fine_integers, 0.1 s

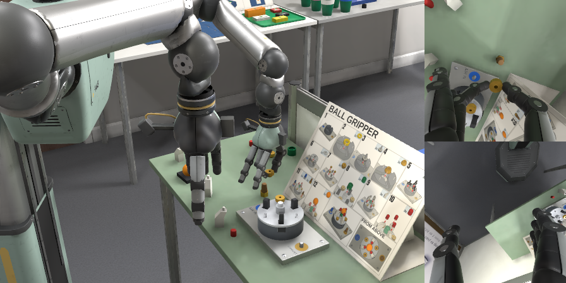R 362 -302 395, 0 0 -100, 0 100 0, 126, tips 0 -75 145, 23 74 147, 0 74 147, -23 74 147. L 501 250 101, 0 1 -100, 70 72 0, 20, tips 0 21 144, 23 -88 140, 0 -17 146, -23 -81 144. Base. Camera 440 -1092 897, -6 88 -46, 100 5 -4
36191,-30228,39496,-10,-31384,6,12610,0,-7533,14508,2303,7366,14673,0,7365,14673,-2303,7365,14673,50077,24982,10142,-11829,-29021,-110,1965,0,2067,14441,2303,-8841,14046,0,-1668,14603,-2303,-8067,14421,0,0,0

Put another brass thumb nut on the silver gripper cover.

36146,-30250,39516,-7,-31397,8,12610,0,-7528,14510,2303,7360,14675,0,7360,14675,-2303,7360,14675,52130,19312,11202,-10357,-29580,-52,475,0,1213,14178,2303,-8867,14047,0,-464,14106,-2303,-8033,14438,-1,13,1
